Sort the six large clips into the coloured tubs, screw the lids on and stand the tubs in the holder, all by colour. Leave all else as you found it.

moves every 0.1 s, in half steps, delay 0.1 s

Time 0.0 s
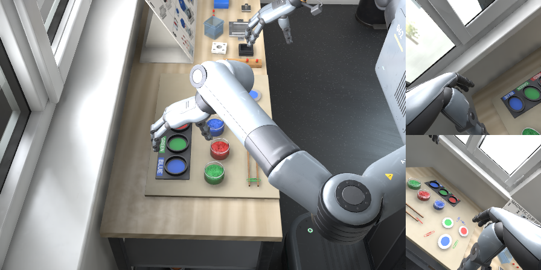C550 R546712524500600501400500498096t517487622i529606624m506607625r482607621e628599539 L486704421501600500600499502096t517513622i529394623m506393625r482393621e554654342

hold
R500504500 L500504500
R500518500e500518500 L500518500e500518500
R500534500e501536498 L500536500e500536500
R500546500e499546502 L500548500e500546500
R500550500e494546506 L500550500e500544500
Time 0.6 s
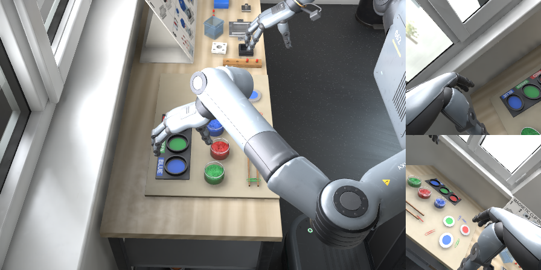C550 R546719524500600501400500498096t517487622i529606623m506607625r482607621e628606539 L486711421501600500600499502096t517513622i529394623m506393625r482393621e554660342

R500548500e495544504 L500546500e500542500
R500542500e497542501 L500542500e500542500
R500540500e500540500 L501540498e500542500
R500536500e504538498 L501536498e500540500
R500524500e511532490 L500524500e500534500
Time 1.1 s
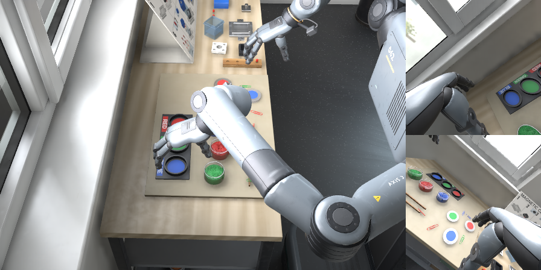C550 R546731524500600501400500498096t517487622i529606624m506607625r482607621e627617540 L486723421501600500600499502096t517513622i529394623m506393625r482393621e554672342

R500508500
hold
hold
hold
R500502500
